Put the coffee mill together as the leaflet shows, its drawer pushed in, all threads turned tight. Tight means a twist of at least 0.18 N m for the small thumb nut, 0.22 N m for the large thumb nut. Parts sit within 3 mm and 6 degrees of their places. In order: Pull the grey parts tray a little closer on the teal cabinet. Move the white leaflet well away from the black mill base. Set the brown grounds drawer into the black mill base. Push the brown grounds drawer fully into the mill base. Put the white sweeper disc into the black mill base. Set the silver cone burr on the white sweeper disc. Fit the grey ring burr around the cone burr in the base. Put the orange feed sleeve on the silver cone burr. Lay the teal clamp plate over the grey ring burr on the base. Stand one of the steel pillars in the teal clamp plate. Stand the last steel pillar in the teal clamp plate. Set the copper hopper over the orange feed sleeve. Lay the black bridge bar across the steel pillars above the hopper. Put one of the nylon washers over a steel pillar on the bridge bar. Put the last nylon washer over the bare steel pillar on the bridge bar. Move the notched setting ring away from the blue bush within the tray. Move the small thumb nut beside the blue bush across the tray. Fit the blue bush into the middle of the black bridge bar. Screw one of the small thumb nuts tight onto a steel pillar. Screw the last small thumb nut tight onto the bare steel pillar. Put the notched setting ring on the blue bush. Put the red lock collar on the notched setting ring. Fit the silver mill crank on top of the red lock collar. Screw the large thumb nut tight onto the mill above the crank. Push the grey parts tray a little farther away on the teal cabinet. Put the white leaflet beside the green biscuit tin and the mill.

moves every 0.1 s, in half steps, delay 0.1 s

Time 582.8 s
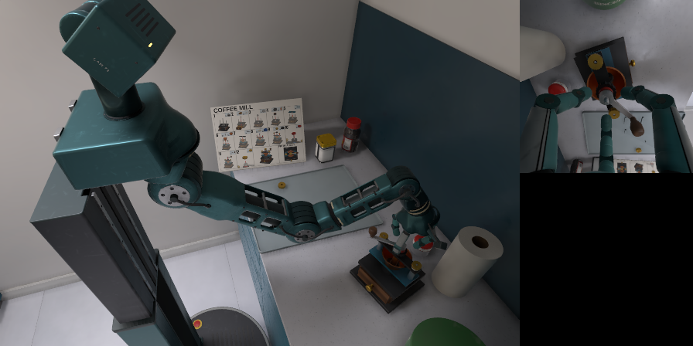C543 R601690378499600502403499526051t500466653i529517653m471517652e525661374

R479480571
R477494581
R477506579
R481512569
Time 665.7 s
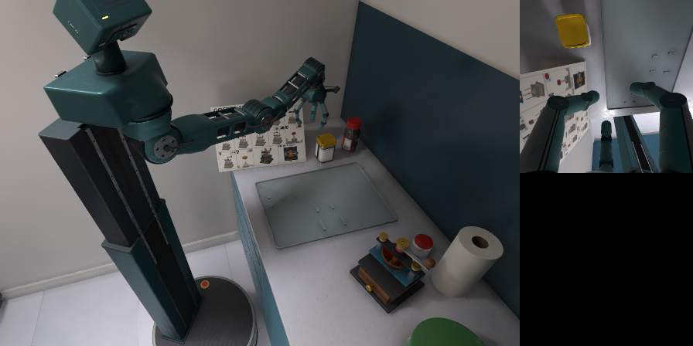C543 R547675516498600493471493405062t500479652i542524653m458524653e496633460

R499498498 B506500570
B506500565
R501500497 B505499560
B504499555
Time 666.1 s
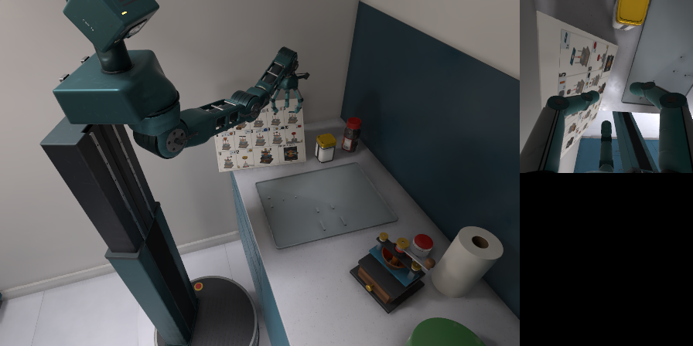C543 R524674541500600493491493401062t500479652i542524653m458524653e486633475

B504499549
B504499542
R502500498 B503499535
B503499528
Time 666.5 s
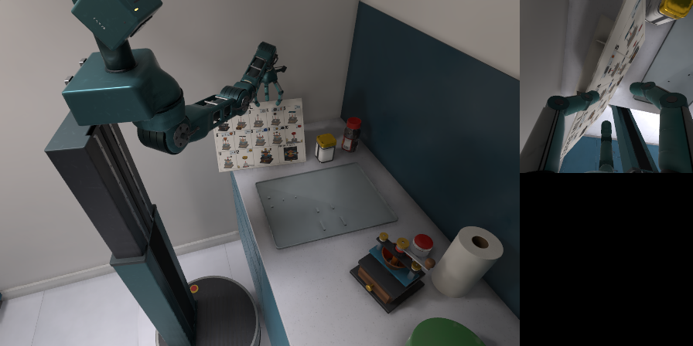C543 R504675555501600493506493400062t500479652i542524653m458524653e477633484

B502499521
B502499515
R502498498 B501499507
hold
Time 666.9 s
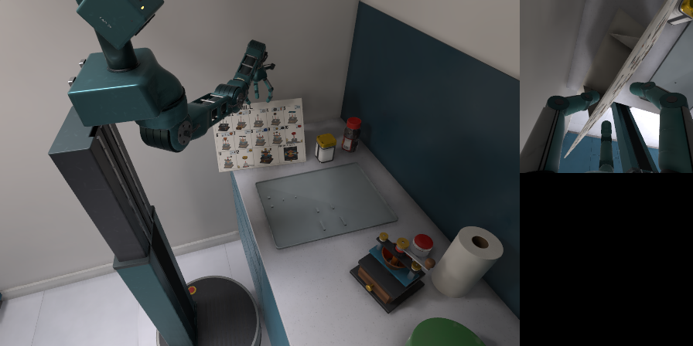C543 R494675561502600493513493401062t500479652i542524653m458524653e472633488

hold
B500500500
E510500
E534499
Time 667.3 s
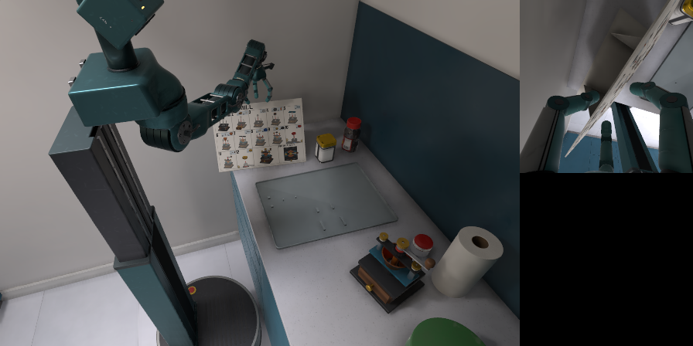C543 R494674561502600493514493401062t500479652i542524653m458524653e472633488

E567498
E596496
E611495
E607496
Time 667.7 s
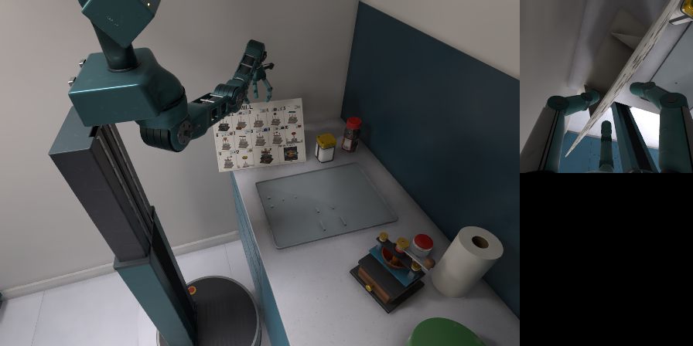C543 R494674561502600493514493401062t500479652i542524653m458524653e472633488

E584497
hold
hold
hold
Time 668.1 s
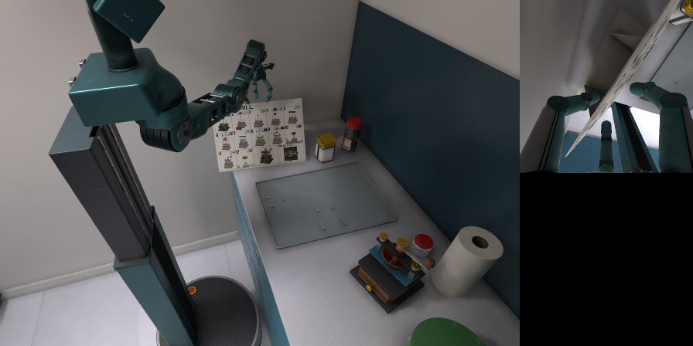C543 R494674561502600493514493401062t500479652i542524653m458524653e472633488

hold
hold
hold
hold
R502514497
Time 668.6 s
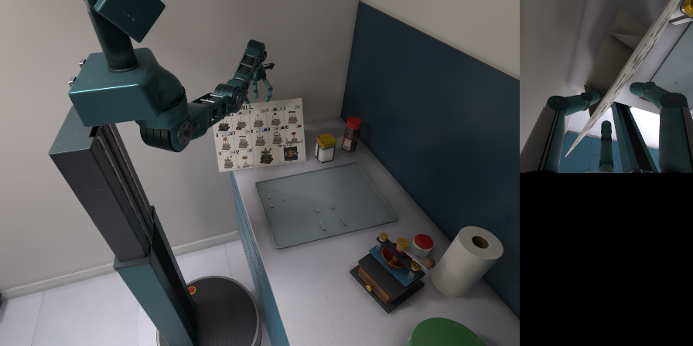C543 R494674561502600493514493401062t500479652i542524653m458524653e472633488

R503526495
R502534494
R502532497
R502530497
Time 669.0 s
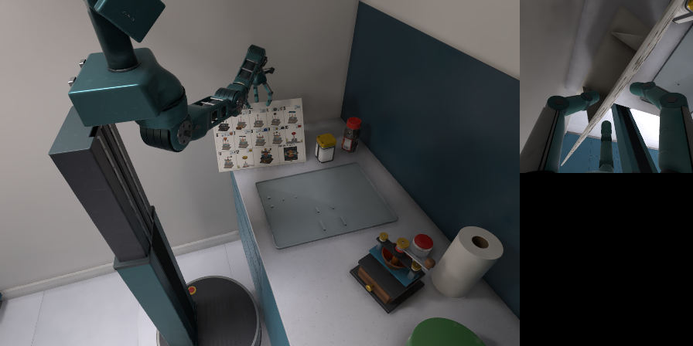C543 R494680560502600493514493401062t500479652i542524653m458524653e472637487

R499524497
R498514499
hold
hold
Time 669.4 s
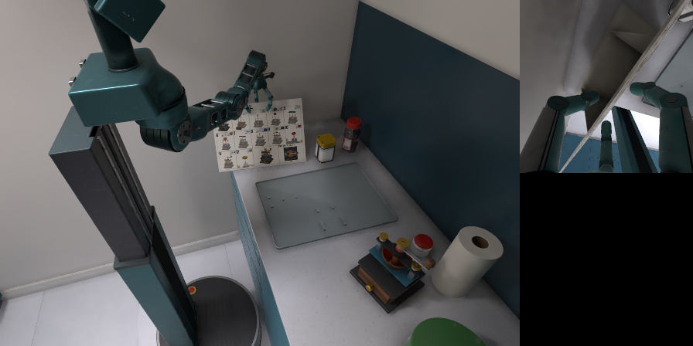C543 R494684560502600493514493401062t500479652i542524653m458524653e472639486

hold
Rt500511499i491495501m509495501
Ri492495501m508495501
Rt500512498i492495501m508495501
Rt500514495i491495500m509495500
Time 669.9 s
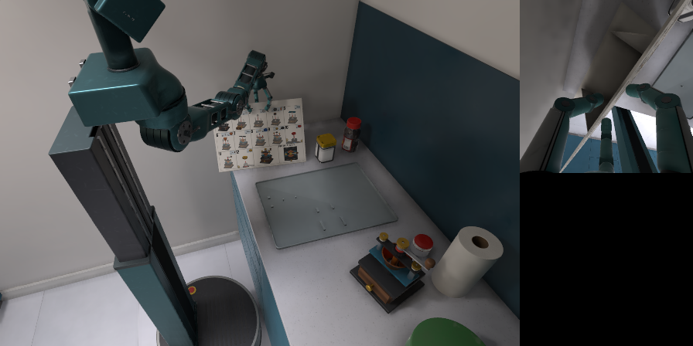C543 R494684560502600493514493401046t500488652i535520653m464521654e472639486

Rt500512496i491495500m509495500
Rt500508497i491495499m509495499
Rt500508497i491495499m510494499
Rt500510495i490494498m510494498
